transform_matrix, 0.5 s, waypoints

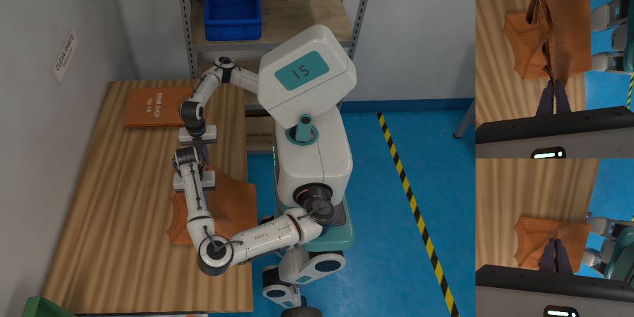R 392 -116 977, -9 0 -100, -100 0 9, 5. L 392 86 977, -9 0 -100, -100 0 9, 6. Base. Camera 260 798 2071, 1 -64 -76, -100 1 -2
right matrix: -0.001 -0.996 -0.092 0.392 -1.000 0.001 0.000 -0.116 0.000 0.092 -0.996 0.977; gripper: 0.005
left matrix: 0.001 -0.996 -0.091 0.392 -1.000 -0.001 0.003 0.086 -0.003 0.091 -0.996 0.977; gripper: 0.006
base: 0.000 0.000 0.000

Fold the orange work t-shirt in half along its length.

right matrix: -0.001 -0.980 -0.197 0.434 -1.000 0.001 0.003 -0.115 -0.003 0.197 -0.980 0.924; gripper: 0.000
left matrix: 0.001 -0.980 -0.198 0.433 -1.000 -0.001 -0.002 0.086 0.001 0.198 -0.980 0.924; gripper: 0.007
